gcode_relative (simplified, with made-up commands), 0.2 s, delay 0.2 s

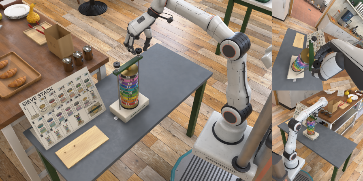R 625 10 413, 0 1 -100, 61 79 1, 42, tips 22 35 177, 34 98 178, 9 98 178, -14 57 93, -30 55 85. Base. Camera 7 1006 1303, 38 -59 -72, -84 -54 0

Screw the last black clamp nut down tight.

G91 G1 X0.1 Y-0.1 Z0.4 A0.1 B0.1 C13.7 S41.9
